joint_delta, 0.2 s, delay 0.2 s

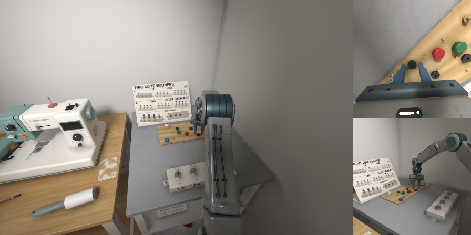R joints 17 43 -2 79 2 58 22, 636 -182 33, 1 1 -100, 66 75 1, 34. Torso joints 445. Base. Camera 9 128 634, 79 -20 -57, -25 -97 0

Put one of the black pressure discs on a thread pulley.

R500508500507501485499500 B500500500
